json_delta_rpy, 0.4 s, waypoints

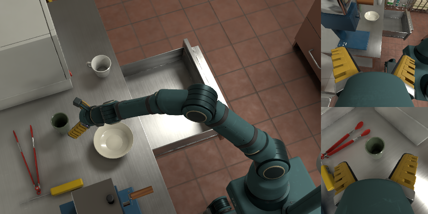R 645 -583 302, 66 -39 -64, -51 -86 0, 87. L 449 50 481, 8 -85 -52, -99 -3 -10, 87. Camera 607 106 1747, -17 -39 -90, -94 35 3

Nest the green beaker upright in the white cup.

{"right": {"position": {"x": 56.8, "y": -35.9, "z": -54.5}}, "left": {"position": {"x": -0.1, "y": -0.2, "z": 0.0}}}
